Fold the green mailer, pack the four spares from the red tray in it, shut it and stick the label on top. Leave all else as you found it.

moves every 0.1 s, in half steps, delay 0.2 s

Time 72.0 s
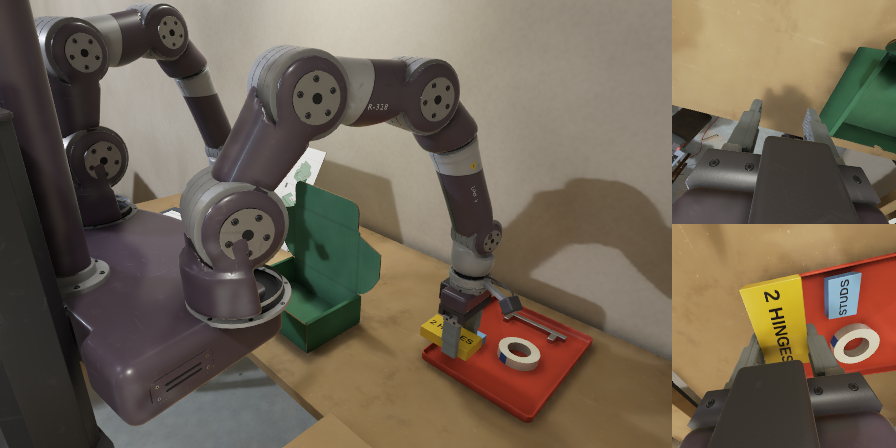C524 R556634417501600500578499563054e524518398 L440624491500600500579500438056e422506463

R375474505499550503500
R375474505501552502500
R372474509501552502500
R374474515502552503500
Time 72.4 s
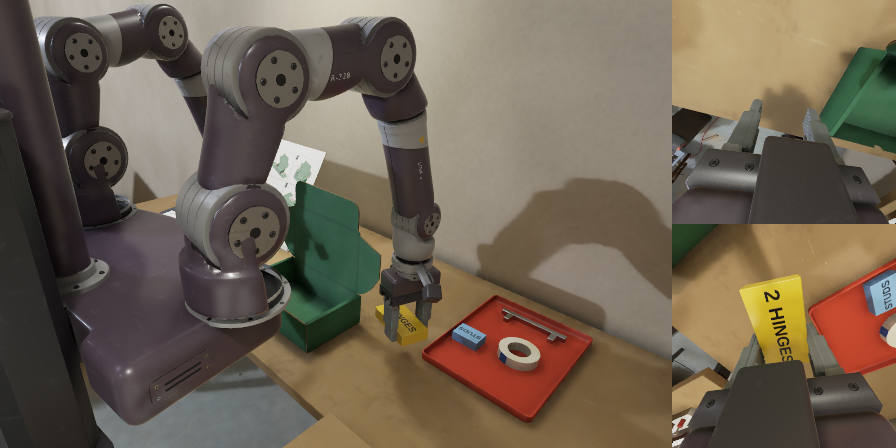C524 R531629418501600500595499531054e510508400 L440624492500600500579500438056e422506463

R376478523500552504500
R381480531500552504500
R382482540501554502500e423486516
R385484550502556503500e426492516
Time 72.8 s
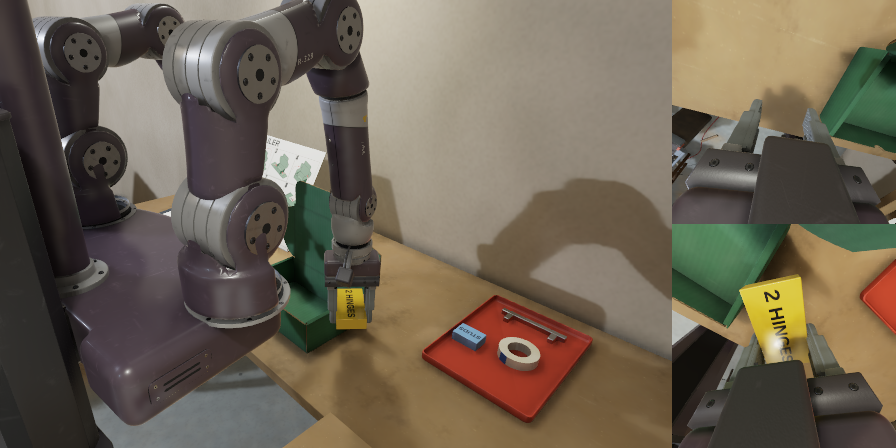C524 R506625422501600499600499494054e494502403 L440624492500600500579500438056e422506463

R388488558502554503500e433498521
R404492569502550503500e446508530
R419498583502546503500
R444506597500540504500
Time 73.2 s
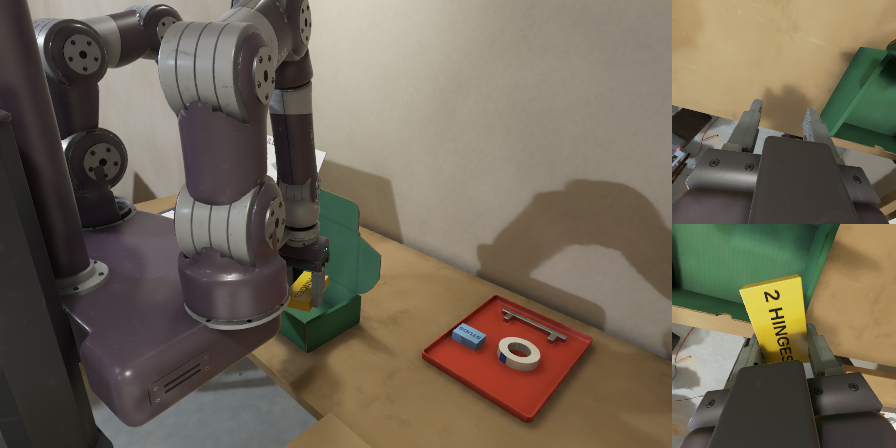C524 R484623434502600499590498457054e479502408 L440624491500600500579500438056e422506462

R462512609502536503500
R475522610502532503500
R485536600504526502500
R492564568503516501500
